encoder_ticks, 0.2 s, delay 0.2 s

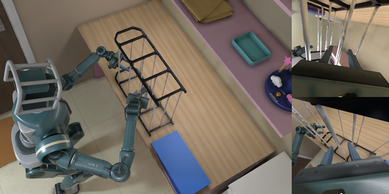R joints 93 42 -79 104 -95 50 12, 545 -37 281, 48 64 -60, 80 -60 0, 45. L joints 23 14 17 86 88 -71 -67, 587 239 148, 63 -78 0, 78 63 1, 45. Torso joints 309. Base. Camera 153 -778 1728, 25 43 -87, 93 -36 8
3106,2525,1149,3231,969,2614,2190,45,2311,2204,2237,3023,3049,1238,1283,45,309,0,0,2048

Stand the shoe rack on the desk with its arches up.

3106,2506,1148,3214,963,2613,2193,45,2319,2199,2229,3015,3041,1246,1282,45,309,0,0,2048
